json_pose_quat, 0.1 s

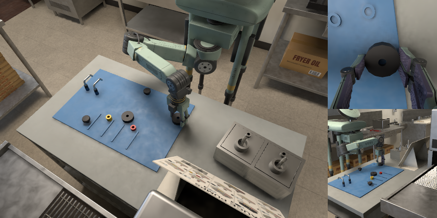R 537 12 933, 0 0 -100, 18 98 0, 56. Base. Camera 1031 275 1774, -49 -33 -81, -50 86 -5
{"arm": {"position": [0.537, 0.012, 0.933], "rotation": [0.000, 0.090, 0.996, 0.001], "gripper": 0.056}, "base": [0.000, 0.000, 0.000]}

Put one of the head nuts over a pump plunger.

{"arm": {"position": [0.537, 0.012, 0.952], "gripper": 0.047}}
